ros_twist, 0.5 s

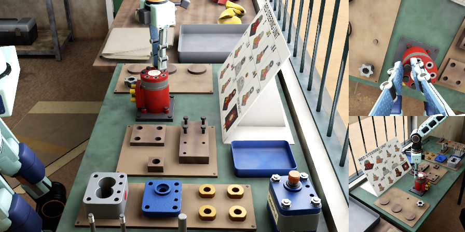R 506 79 969, 0 1 -100, 34 -94 -1, 19. Base. Camera 314 -1095 1527, 16 83 -53, 98 -21 -2

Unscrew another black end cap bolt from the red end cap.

twist: {linear: {x: -0.005, y: -0.012, z: -0.001}, angular: {x: 0.00, y: 0.02, z: -2.24}}
gripper: {position: 0.019}
cmd_vel: {linear: {x: 0.000, y: 0.000}, angular: {z: 0.000}}
